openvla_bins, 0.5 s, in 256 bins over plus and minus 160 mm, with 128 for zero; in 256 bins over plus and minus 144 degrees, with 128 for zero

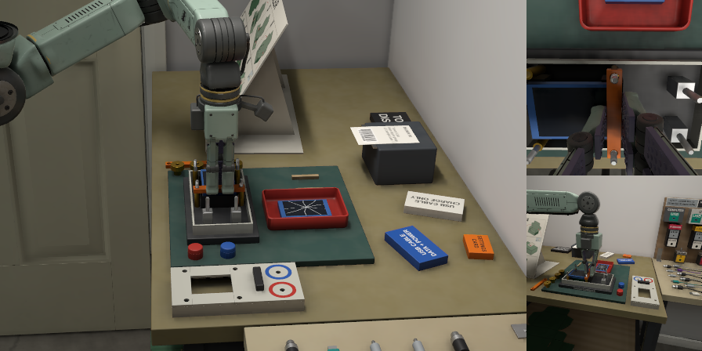R -73 8 1464, -3 88 47, 11 47 -88, 14. Camera 767, 2 -88 -47

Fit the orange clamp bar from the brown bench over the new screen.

127 109 123 128 128 128 45
